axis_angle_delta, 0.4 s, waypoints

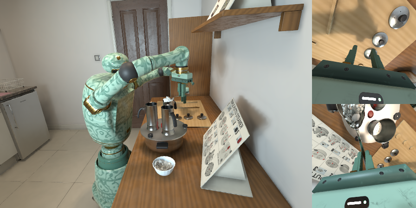R 569 -101 1120, 0 2 -100, -83 56 1, 10. L 528 285 948, 0 0 -100, 48 -88 0, 40. Base. Camera 694 -1002 1388, -28 90 -33, 96 27 -6

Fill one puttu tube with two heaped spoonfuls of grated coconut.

right position: 0.2 -0.9 0.6; rotation: 0.80 -0.60 -0.01 8.3; gripper: 0.0
left position: 0.0 0.0 0.0
base: 0.0 0.0 0.0
